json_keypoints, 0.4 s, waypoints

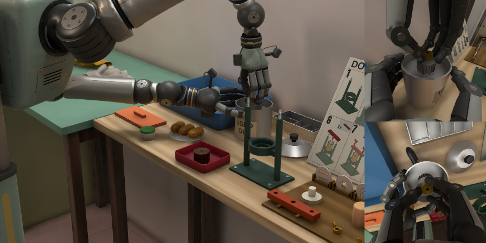R 556 -405 977, -2 -6 -100, -43 -90 7, 18, tips 0 -14 143, 23 8 143, 0 22 147, -23 9 144. L 551 -393 944, 41 -90 -13, -91 -42 -1, 101, tips 0 62 145, 23 -52 146, 0 -57 146, -23 -56 146. Base. Camera -899 -1193 1584, 75 54 -38, 57 -82 -2
{"right": {"points": [559.4, -397.7, 1097.0, 564.7, -388.0, 976.0, 548.2, -422.4, 978.6], "thumb": [0.0, -13.9, 143.2], "index": [23.0, 7.9, 143.5], "middle": [0.0, 22.1, 147.3], "ring": [-23.0, 8.8, 143.6]}, "left": {"points": [501.7, -284.7, 959.1, 496.6, -418.0, 943.4, 606.4, -367.6, 944.4], "thumb": [0.0, 61.8, 144.8], "index": [23.0, -51.6, 146.3], "middle": [0.0, -56.6, 146.0], "ring": [-23.0, -55.7, 146.1]}, "base": [0.0, 0.0, 0.000]}

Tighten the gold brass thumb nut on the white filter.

{"right": {"points": [565.4, -404.2, 1096.8, 568.7, -402.8, 976.3, 547.6, -412.6, 977.9], "thumb": [0.0, -7.1, 141.4], "index": [23.0, 8.8, 144.4], "middle": [0.0, 5.9, 143.3], "ring": [-23.0, 10.2, 144.6]}, "left": {"points": [501.8, -284.4, 958.9, 503.8, -414.6, 943.3, 599.7, -370.4, 944.2], "thumb": [0.0, 60.0, 145.2], "index": [23.0, -51.7, 146.2], "middle": [0.0, -53.8, 146.3], "ring": [-23.0, -53.2, 146.6]}, "base": [-0.1, 0.1, 0.000]}
